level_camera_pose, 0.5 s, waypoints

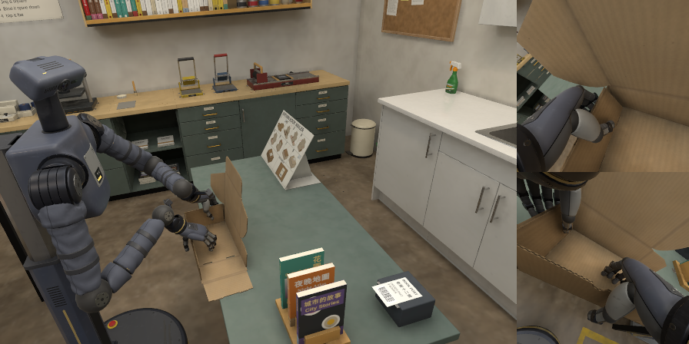R -280 845 1007, -6 99 11, 96 2 28, 76, tips 15 1 124, 21 91 126, 4 93 123, -12 86 122, -28 88 109. L -246 821 1175, 13 99 -2, -38 3 -92, 17, tips 22 -31 124, 20 -69 126, 4 -57 125, -13 -58 122, -28 -61 109. Base. Camera 1664, -3 47 88, 100 6 0
R430711502494599511596502528076t500500500i500500500m500500500r500500500l500500500 L438705544513599498462503408017t500500500i500500500m500500500r500500500l500500500 B500500500

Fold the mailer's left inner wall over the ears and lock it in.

R430714501491599510596506527074t500501500m500497502r500501500l500501500 L439705544513599498462503408023t492504501i501502499m500495500r500498500l500499500
